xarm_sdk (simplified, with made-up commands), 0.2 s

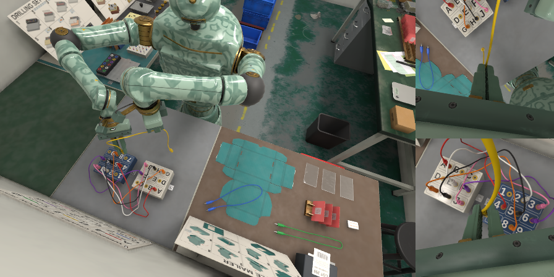R 590 -108 164, 47 31 -82, 61 -79 5, 10. L 511 31 312, 0 1 -100, -77 -64 0, 2. Base. Camera 761 273 875, -44 -11 -89, -36 93 6
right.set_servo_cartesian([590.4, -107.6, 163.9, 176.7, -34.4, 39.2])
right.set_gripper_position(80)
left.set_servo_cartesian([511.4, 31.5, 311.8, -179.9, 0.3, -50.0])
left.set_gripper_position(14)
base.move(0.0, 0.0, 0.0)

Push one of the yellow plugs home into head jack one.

right.set_servo_cartesian([636.7, -126.2, 162.8, 178.8, -38.1, 33.5])
right.set_gripper_position(0)
left.set_servo_cartesian([515.0, 31.4, 265.1, -180.0, 0.3, -50.0])
left.set_gripper_position(0)
base.move(0.0, 0.1, 0.0)
